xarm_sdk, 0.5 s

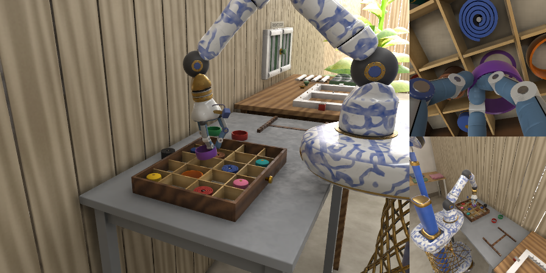R 488 20 93, -17 -8 -98, 90 39 -18, 1, tips 0 -13 146, 6 3 146, -4 2 147. Base. Camera 278 988 458, 22 -92 -32, -97 -23 -2
arm.set_servo_cartesian([488.2, 20.0, 92.8, -169.5, 0.2, 113.4])
arm.set_gripper_position(4)
arm.move_thumb(0.0, -13.4, 146.1)
arm.move_index(6.5, 2.7, 146.1)
arm.move_middle(-4.4, 1.6, 146.8)
base.move(0.0, 0.0, 0.0)

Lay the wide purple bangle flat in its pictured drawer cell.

arm.set_servo_cartesian([488.5, 20.0, 77.0, -169.7, 0.0, 113.4])
arm.set_gripper_position(0)
arm.move_thumb(0.0, -3.2, 141.3)
arm.move_index(-7.0, -4.0, 136.9)
arm.move_middle(10.8, -6.2, 136.4)
base.move(-0.1, 0.1, 0.0)
